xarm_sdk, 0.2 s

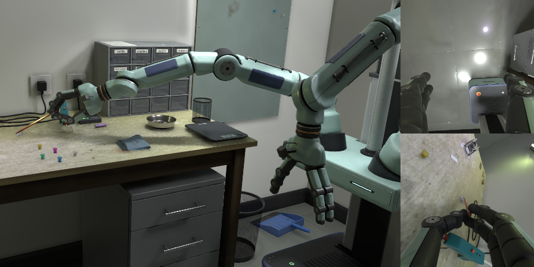R 960 -613 86, 77 -47 -43, 20 -47 86, 0, tips 0 -8 176, 15 11 178, -15 3 175. L 581 235 34, 0 0 -100, 0 -100 0, 152, tips 0 92 177, 15 -91 178, -15 -91 178. Camera 1405 999 532, -53 -80 -29, -84 54 6
right.set_servo_cartesian([960.3, -612.6, 85.8, 116.8, -15.8, 51.0])
right.set_gripper_position(0)
right.move_thumb(0.0, -7.9, 175.8)
right.move_index(15.2, 10.8, 177.7)
right.move_middle(-15.2, 3.0, 175.2)
left.set_servo_cartesian([580.5, 235.1, 34.3, -180.0, 0.0, 0.0])
left.set_gripper_position(850)
left.move_thumb(0.0, 92.0, 176.6)
left.move_index(15.2, -90.6, 178.0)
left.move_middle(-15.2, -90.6, 178.0)

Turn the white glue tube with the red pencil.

right.set_servo_cartesian([960.2, -613.2, 85.2, 116.8, -15.8, 50.9])
right.move_thumb(0.0, 5.7, 169.4)
right.move_index(15.2, -8.9, 167.9)
right.move_middle(-15.2, -4.4, 171.7)
left.set_servo_cartesian([580.5, 235.0, 34.2, -180.0, 0.0, 0.0])
